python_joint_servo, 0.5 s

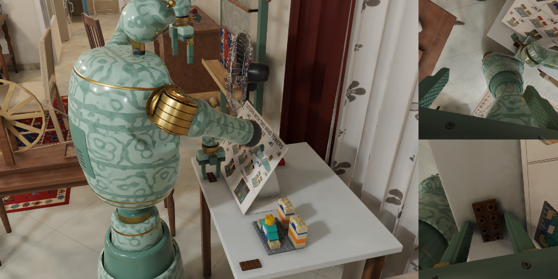R joints 70 -2 -109 80 -140 83 -6, 374 58 14, 0 -1 -100, 96 -27 0, 48. L joints 130 55 -85 125 -106 133 -154, 352 225 484, 1 2 -100, 1 -100 -2, 110. Torso joints 333. Base. Camera -320 -1088 932, 45 75 -49, 85 -52 -1
right.servo_j([1.217, -0.029, -1.908, 1.398, -2.450, 1.441, -0.113])
right.gripper.move(0.048)
left.servo_j([2.276, 0.958, -1.475, 2.174, -1.844, 2.329, -2.686])
left.gripper.move(0.110)
torso.move(0.333)
base.move(0.000, 0.000, 0.000)

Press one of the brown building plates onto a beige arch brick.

right.servo_j([1.221, -0.021, -1.906, 1.408, -2.447, 1.441, -0.112])
right.gripper.move(0.021)
